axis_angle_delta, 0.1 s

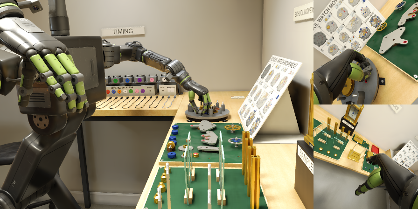R 349 -457 255, 0 0 -100, 100 0 0, 96, tips 15 -12 123, 21 106 124, 4 106 125, -13 107 122, -28 104 102. L 408 386 34, 12 0 -99, -98 14 -12, 12, tips 16 -32 124, 24 -60 125, 6 -59 125, -10 -43 56, -22 -42 51. Base. Camera 683 -835 344, -36 91 -21, 93 35 -5

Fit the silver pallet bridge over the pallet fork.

right position: 0.0 0.0 0.0; rotation: 0.62 0.78 0.04 0.1
left position: 0.0 0.0 -0.2; gripper: 0.0; thumb: 0.0 -1.3 -0.4; index: -0.1 0.7 -0.3; middle: -0.1 0.6 -0.3; ring: 0.0 0.0 0.0; little: 0.0 0.0 0.0
base: 0.0 0.0 0.0
